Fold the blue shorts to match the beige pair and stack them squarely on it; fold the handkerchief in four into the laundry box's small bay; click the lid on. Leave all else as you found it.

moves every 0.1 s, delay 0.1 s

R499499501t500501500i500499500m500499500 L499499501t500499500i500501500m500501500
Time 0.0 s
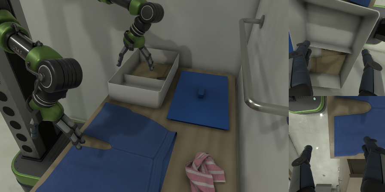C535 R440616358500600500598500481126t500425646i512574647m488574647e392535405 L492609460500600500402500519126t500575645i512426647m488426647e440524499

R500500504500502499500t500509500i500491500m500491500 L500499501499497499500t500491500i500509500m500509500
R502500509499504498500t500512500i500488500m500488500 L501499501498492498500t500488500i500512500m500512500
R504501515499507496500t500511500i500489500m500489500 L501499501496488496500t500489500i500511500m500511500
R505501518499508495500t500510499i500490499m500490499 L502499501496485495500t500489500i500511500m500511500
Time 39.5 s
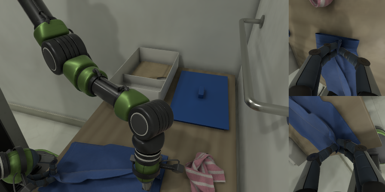C535 R438633340531587539433549444000t500494643i512508646m488508646e333595349 L510634343511591541474542413002t500512644i512492647m488494646e445565394

Rt500475502i500522501m500521501 Lt500518501i500478499m500477500
R498499500t500478502m500519501 L499498500t500519502i500480500m500480501
Rt500491501i500508501m500508501 L499498500t500508500i500491500m500491500
R498499500t500499500i500502500m500502500 Lt500501500i500498500m500498500
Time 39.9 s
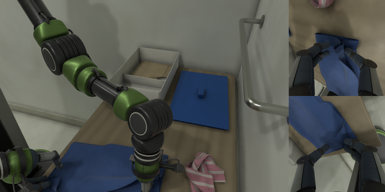C535 R438633340531587539433549444042t500470645i512528647m488529646e333594349 L510634343512591541474542413042t500531645i512471646m488472646e445565394

R498498500 L499498499499500500500
R497498499499500501500t500501500m500499500 L498498498498500500500
R496499497498500501500 L498498496
R494499495498500502500 L497498495498500501500
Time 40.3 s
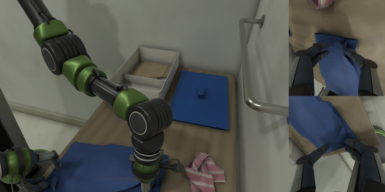C535 R437632339530587538433548444040t500471645i512528647m488528647e332594350 L510633342512591539474541413040t500529645i512472646m488472646e445566394

R492499493498500502500 L497498492497500501500
R491499492498500502500 L496499491497500501500
R490499491498500502500 L496499489497500501500
R489499491498500501500 L495498489497500501500
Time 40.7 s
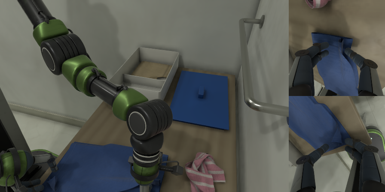C535 R434632336528589536432545443040t500471645i512528647m488528647e332594351 L509633338511592537474538411040t500529645i512472646m488472646e445565393

R489499490498500501500 L495498489
R490499491497500502500 L495498489497500501500
R491498492496499502500 L495498490496500501500
R492497493495498503500 L496496491495500501500
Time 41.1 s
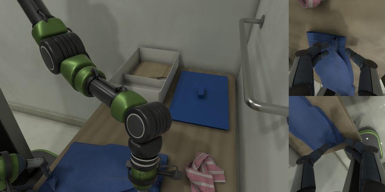C535 R431632333527590534431542441040t500471645i512528647m488528647e332594352 L508633334510594533473535410040t500529645i512472646m488472646e445563391

R492494493494496503500 L495493492494500502500
R493491493493495504500 L494490492493500502500
R493487494492494504500 L494487493492500503500
R494485495492494504500 L494484494491500503500
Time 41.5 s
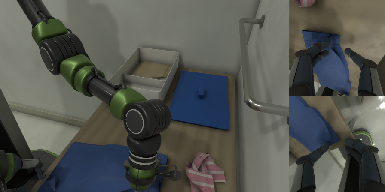C535 R428630330522594528433535434040t500471645i512528647m488528647e333594351 L506630331508596526473527408040t500529645i512472646m488472646e444565393

R495484497492494504500 L494482496491500503500
R497483498492494504500 L493482499492500503500
R499483499492492504500 L493482501492500502500
R500482500493491504500 L493482503493500502500
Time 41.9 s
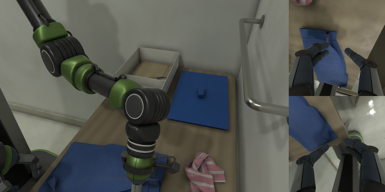C535 R427624328516597520437525426040t500471645i512528647m488528647e336595349 L504624329505599516472516405040t500529645i512472646m488472646e443569396

R500481501494490503500 L492482505493500502500
R500480501494490503500 L492481506494500502500
R501479501494490503500 L491480507494500502500
R502479501494490503500 L490478508494500502500
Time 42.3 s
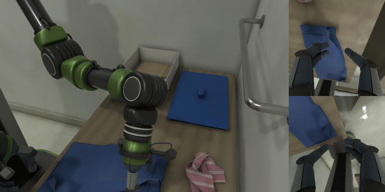C535 R427618328510599514446517418040t500471645i512528647m488528647e341596345 L501618330503600508472508404040t500529645i512472646m488472646e441573400

R503478500494490503500 L490477510494500503500
R503478500494490503500 L490478512494500503500
R502484501 L493485509
R501491501 L496492505498500501500
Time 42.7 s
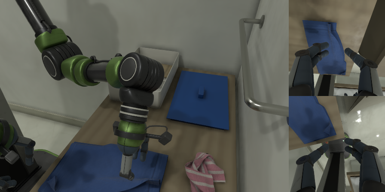C535 R428611328506600508455509411040t500471645i512528647m488528647e348596341 L498611334500600500471501404040t500529645i512472646m488472646e439576404

hold
hold
hold
hold
hold
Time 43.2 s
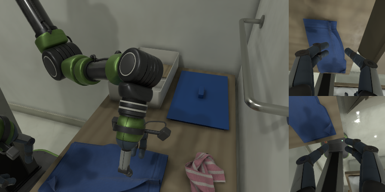C535 R428610328505600507455509411040t500471645i512528647m488528647e348596341 L498610334500600500471500404040t500529645i512472646m488472646e439576404

hold
R500500502 L500499501
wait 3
R504501506499501501500t500504500i500496500m500496500 L503502506t500496500i500503500m500503500
R510502512498503501500t500512500i500488500m500488500 L507504510t500489500i500511500m500511500
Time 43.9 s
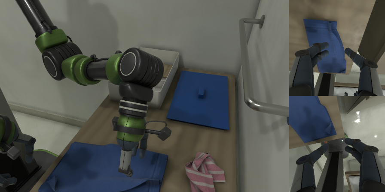C535 R429610328505600507455509411040t500471645i512528647m488528647e348596341 L498610334500600500471500404040t500529645i512472646m488472646e439576404

R515504517497505502500m500488500 L510507514t500489500i500511500
R517506518497506502500t500512500i500488500m500488500 L512508515t500489500i500511500m500511500
R518508519498507502500t500504499i500496499m500496499 L512510516t500497500i500502500m500502500
R518510519498507502500t500515494i500488496m500488496 L513511516t500487495i500510497m500510497
